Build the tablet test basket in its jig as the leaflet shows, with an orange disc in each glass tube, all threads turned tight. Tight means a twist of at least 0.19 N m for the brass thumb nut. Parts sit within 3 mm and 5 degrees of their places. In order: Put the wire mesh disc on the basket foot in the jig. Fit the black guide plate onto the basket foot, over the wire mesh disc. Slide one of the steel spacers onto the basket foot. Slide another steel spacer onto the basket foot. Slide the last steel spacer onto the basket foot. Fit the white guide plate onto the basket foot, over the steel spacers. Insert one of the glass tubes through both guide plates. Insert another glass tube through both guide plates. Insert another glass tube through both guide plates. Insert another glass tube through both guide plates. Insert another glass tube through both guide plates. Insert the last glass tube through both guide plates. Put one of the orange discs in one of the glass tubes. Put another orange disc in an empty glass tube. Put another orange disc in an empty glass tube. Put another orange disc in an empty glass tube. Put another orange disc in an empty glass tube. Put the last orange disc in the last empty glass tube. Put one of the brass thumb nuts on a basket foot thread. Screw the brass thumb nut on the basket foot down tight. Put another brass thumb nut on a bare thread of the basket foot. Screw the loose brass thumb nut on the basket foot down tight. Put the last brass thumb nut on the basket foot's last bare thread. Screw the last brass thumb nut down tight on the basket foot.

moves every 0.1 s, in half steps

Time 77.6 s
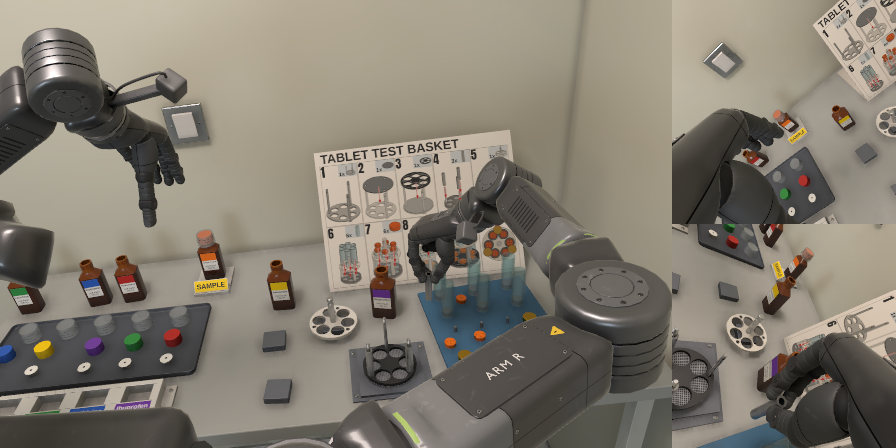C531 R522640435493600505417491555003t516536624i524554625m506554625r490541558l478541553e554592346 L433579411500600500498500400096t515512623i521394624m504394625r487393622l472396602e361567383

R396484467r500501498l500501498
R408504471
R430518477
R459520485r500501499e500498503
R481510492
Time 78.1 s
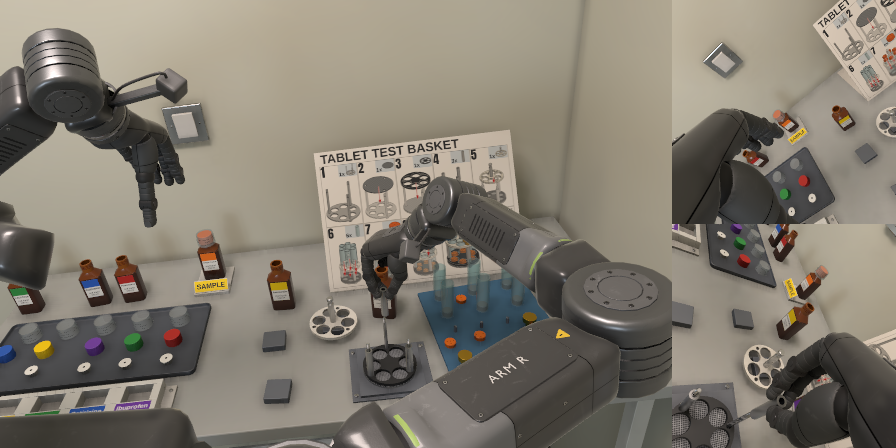C531 R504643430493600505417491555003t516536624i524554625m506554625r490542556l478542551e555591344 L433579411500600500498500400096t515512623i521394624m504394625r487393622l472396602e361567383

hold
hold
hold
R497506500
R496512502500500497500
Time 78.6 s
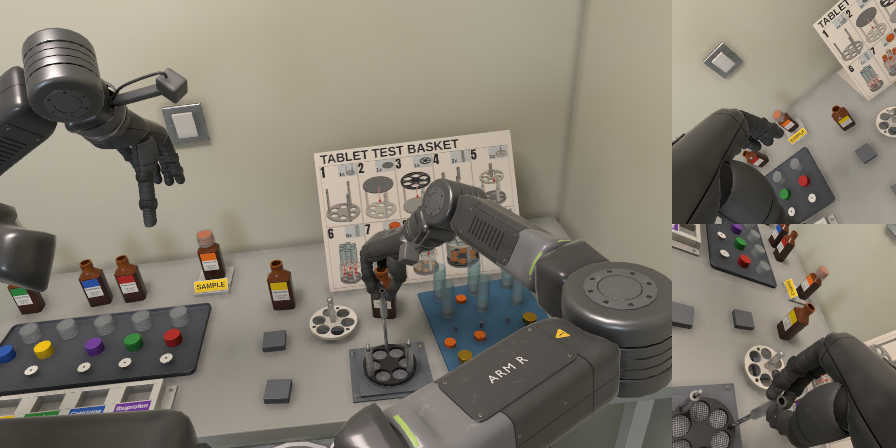C531 R504644430493600505417491555003t516536624i524554625m506554625r490542556l478542551e555591344 L433579411500600500498500400096t515512623i521394624m504394625r487393622l472396602e361567383

R497516500
R497514498
R497514498
R497512498
R498506499
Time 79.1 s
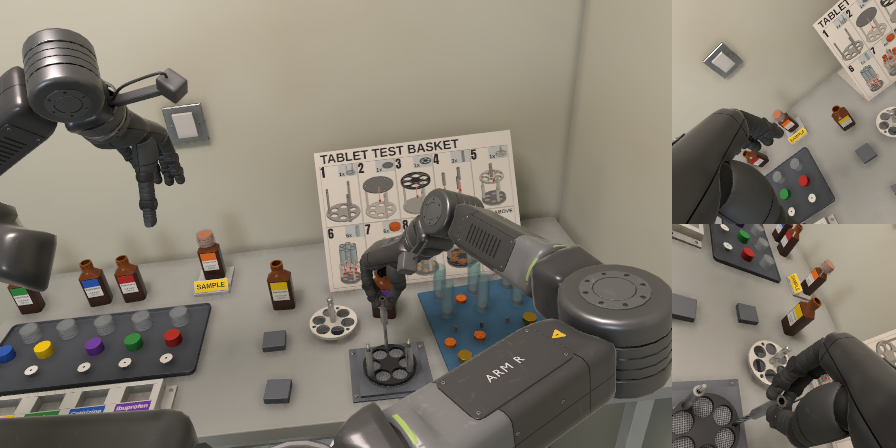C531 R504648430494600505417492555003t516536624i524554625m506554625r490542556l478542551e555593345 L433579411500600500498500400096t515512623i521394624m504394625r487393622l472396602e361567383

hold
hold
R497498498
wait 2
R498514496
R498530496
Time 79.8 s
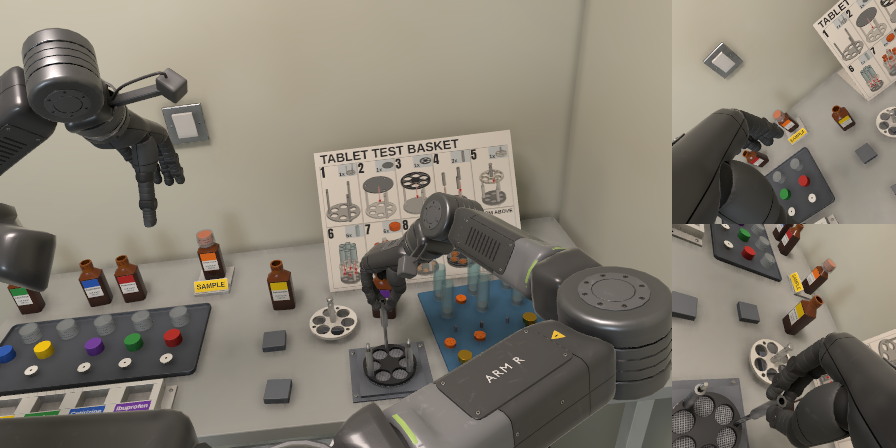C531 R504650430494600505417492555003t516536624i524554625m506554625r490542556l478542551e555593345 L433579411500600500498500400096t515512623i521394624m504394625r487393622l472396602e361567383

R500542497
R498544499
R498544499
R498540499
R497524498
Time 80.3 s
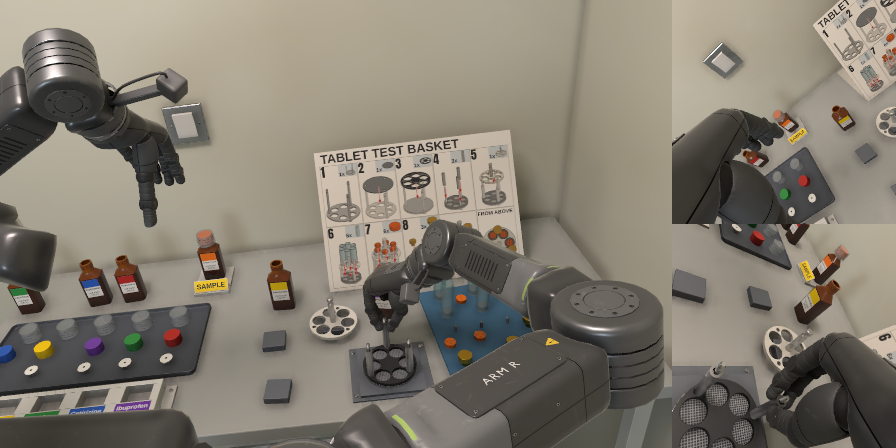C531 R504662430494600505417492555003t516536624i524554625m506554625r490542556l478542551e555598346 L433579411500600500498500400096t515512623i521394624m504394625r487393622l472396602e361567383

hold
hold
hold
hold
Rt500505499i499498499m500498499
Rt500501500i500499500m500499500
